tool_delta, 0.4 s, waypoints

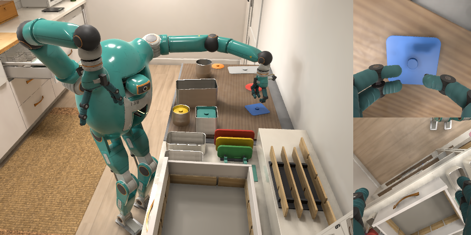R -253 492 797, 0 100 0, 59 0 81, 126, tips 0 -75 146, 12 74 147, -12 74 147. L 418 795 1358, 0 100 1, 25 1 -97, 26, tips 0 22 129, 12 -22 131, -12 -21 131. Base. Camera 1731, -1 55 83, 100 3 0

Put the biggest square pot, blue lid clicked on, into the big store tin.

R500500500 L497500556500501500499t500500500i500500500m500501500 B500500500
